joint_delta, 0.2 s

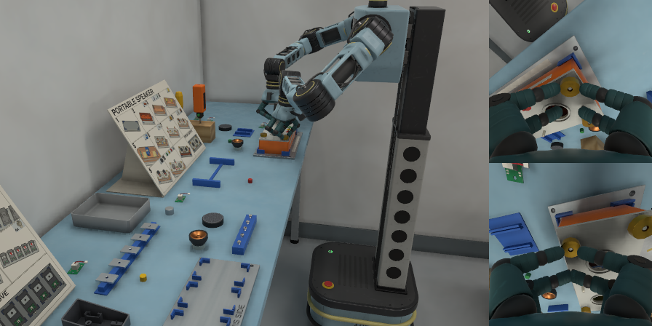R joints 68 38 -93 105 69 -72 -99, 420 -83 68, 3 12 -99, -98 19 -1, 14, tips 19 -15 108, 19 16 108, -19 5 107, -19 -4 107. L joints 42 45 -74 124 -134 86 131, 351 107 65, 12 -7 -99, 54 84 0, 22, tips 19 18 109, 19 -20 110, -19 -18 109, -19 18 109. Torso joints 756. Base. Camera 149 1610 597, 20 -90 -39, -98 -22 -1

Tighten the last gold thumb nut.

R470496523500430479876486t500514489i500480483m500482482r500518482 L501499500498501500499501t500502500i500501500m500505500r500495500 B500500500
